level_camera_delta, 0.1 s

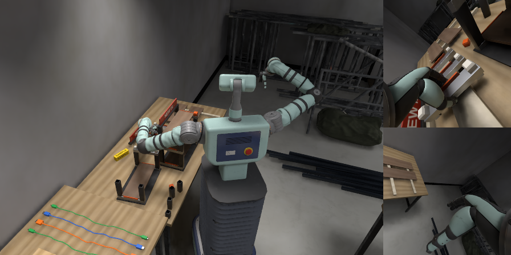R 481 865 1692, 0 100 -1, -15 1 99, 81, tips 13 -10 103, 18 89 104, 3 90 105. L -259 1274 1643, -1 100 0, -31 0 -95, 20, tips 13 -23 104, 18 -55 105, 3 -56 105. Base. Camera 1336, 1 59 81, 100 -1 0

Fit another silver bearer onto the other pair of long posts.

R500500500 L491454502500480500485t501486496i499510497m500505499 B500500500
